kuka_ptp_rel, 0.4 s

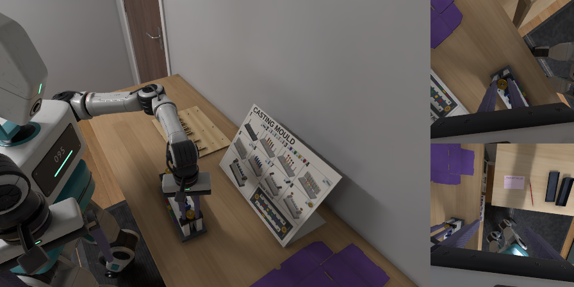R joints 144 62 -101 109 -52 115 -71, 320 -300 314, 0 0 -100, -82 -57 0, 128. L joints 99 3 -91 69 -82 93 164, 497 -27 111, 0 0 -100, -99 -14 0, 28. Torso joints 330. Base. Camera 599 -490 822, -4 74 -67, 100 6 0

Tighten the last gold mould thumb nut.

L: PTP_REL {A1 -1.08, A2 0.05, A3 1.62, A4 -0.05, A5 -1.38, A6 1.02, A7 -50.62}
L: GRIP(23.1)
